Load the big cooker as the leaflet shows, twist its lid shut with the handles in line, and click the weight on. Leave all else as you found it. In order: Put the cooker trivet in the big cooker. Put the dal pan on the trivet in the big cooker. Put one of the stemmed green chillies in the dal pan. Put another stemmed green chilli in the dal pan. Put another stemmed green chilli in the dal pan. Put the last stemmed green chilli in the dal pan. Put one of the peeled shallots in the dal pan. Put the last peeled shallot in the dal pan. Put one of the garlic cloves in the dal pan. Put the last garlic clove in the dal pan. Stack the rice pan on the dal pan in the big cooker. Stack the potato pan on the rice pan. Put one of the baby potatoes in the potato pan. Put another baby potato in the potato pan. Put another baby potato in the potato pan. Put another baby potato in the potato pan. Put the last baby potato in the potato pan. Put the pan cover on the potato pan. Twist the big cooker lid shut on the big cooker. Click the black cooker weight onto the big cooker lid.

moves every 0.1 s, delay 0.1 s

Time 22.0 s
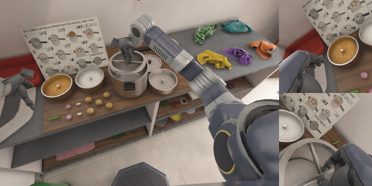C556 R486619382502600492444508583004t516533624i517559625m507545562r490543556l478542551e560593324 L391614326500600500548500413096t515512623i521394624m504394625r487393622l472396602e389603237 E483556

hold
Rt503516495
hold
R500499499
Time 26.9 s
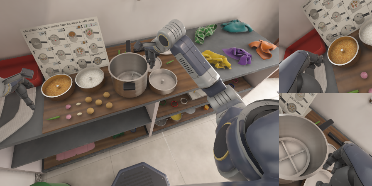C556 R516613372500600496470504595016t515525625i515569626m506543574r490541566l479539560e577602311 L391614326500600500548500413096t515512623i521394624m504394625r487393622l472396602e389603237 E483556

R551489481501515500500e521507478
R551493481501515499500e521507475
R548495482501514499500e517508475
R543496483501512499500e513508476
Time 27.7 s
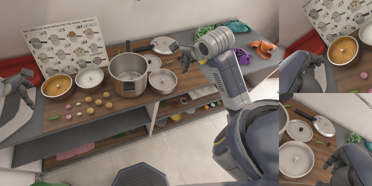C556 R550608359500600500505500600016t515525625i515569626m506543574r490541566l479539560e590609292 L391614326500600500548500413096t515512623i521394624m504394625r487393622l472396602e388603237 E483556

hold
hold
hold
B506497494
B517492483
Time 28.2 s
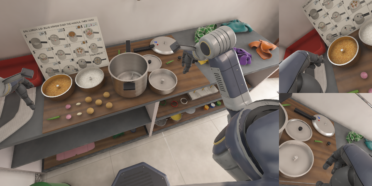C556 R551608359500600500505500600016t515525625i515569626m506543574r490541566l479539560e590609292 L391614326500600500548500413096t515512623i521394624m504394625r487393622l472396602e388603237 E483556

B529485471
B538480462
B545475455
B549473450
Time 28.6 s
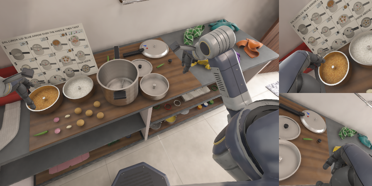C556 R551608360500600500505500600016t515525625i515569626m506543574r490541566l479539560e589609291 L391614327500600500548500412096t515512623i521394624m504394625r487393622l472396602e389603234 E483556

B551472448
B549473450
B544475454
B537480461
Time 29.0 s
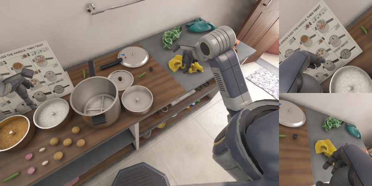C556 R551608359500600500505500600016t515525625i515569626m506543574r490541566l479539560e589609290 L391614326500600499548499412096t515512623i521394624m504394625r487393622l472396602e388603232 E483556

B529485471
B518491482
hold
hold
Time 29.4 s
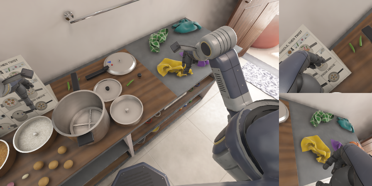C556 R551608358500600499505501600016t515525625i515569626m506543574r490541566l479539560e590609289 L391614325500600499548499413096t515512623i521394624m504394625r487393622l472396602e388603234 E483556

hold
hold
hold
hold
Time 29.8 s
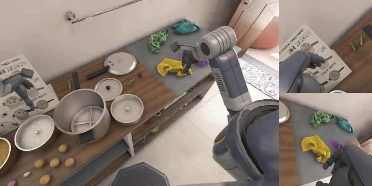C556 R551608359500600500505500600016t515525625i515569626m506543574r490541566l479539560e591609293 L391614326500600500549500413096t515512623i521394624m504394625r487393622l472396602e389603238 E483556

hold
hold
hold
hold
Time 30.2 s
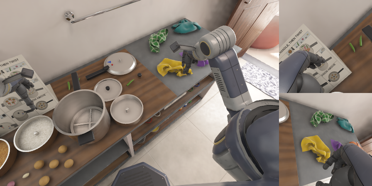C556 R551608359500600500505500600016t515525625i515569626m506543574r490541566l479539560e590609292 L391614326500600500548500413096t515512623i521394624m504394625r487393622l472396602e388603237 E483556

E503500
E521499
E551498
E580496
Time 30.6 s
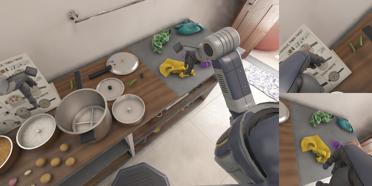C556 R556608357500600500510500600016t515525625i515569626m506543574r490541566l479539560e593609288 L395614331500600500544500410096t515512623i521394624m504394625r487393622l472396602e389603242 E485556

E594496
E586496
E558498
hold
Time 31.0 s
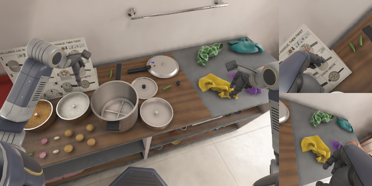C555 R597608328500600500545500589016t515525625i515569626m506543574r490541566l479539560e606609250 L438615362500600500509500400096t515512623i521394624m504394625r487393622l472396602e400604282 E506555

hold
hold
hold
hold
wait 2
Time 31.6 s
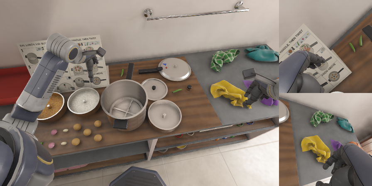C555 R603608321500600500551500586016t515525625i515569626m506543574r490541566l479539560e607609243 L447615366500600500502500400096t515512623i521394624m504394625r487393622l472396602e403604288 E510554

Li499500500m500505500r500501500
Li497500500m500529496r500518501l500505503
Li495500500m501554477r501547490l503533506
Li495500500m502554460r502563461l507560489
Lm502533455r502546449l507559460
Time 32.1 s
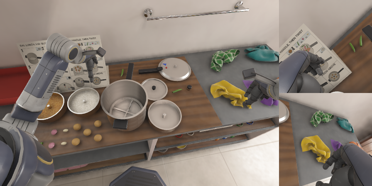C555 R603608321500600500551500586016t515525625i515569626m506543574r490541566l479539560e607609243 L447615366500600500502500400082t515512623i517395624m505436614r488426619l474415609e403604288 E510554

Lm501511470r501520456l502532454
Ll501506468
Lm500501496r501500493l500499489
Ll501500498
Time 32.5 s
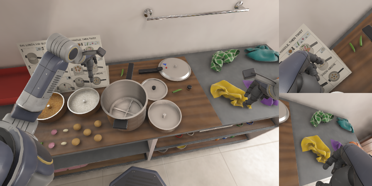C555 R603608321500600500551500586016t515525625i515569626m506543574r490541566l479539560e607609243 L447615366500600500502500400072t515512623i515395624m506456575r489460568l478461562e403604288 E510554

Lr500500499l501500498
Lr500500499
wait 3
L488504495500497500500t500493502i500513502
L475510491500493500500t500488502i500517502
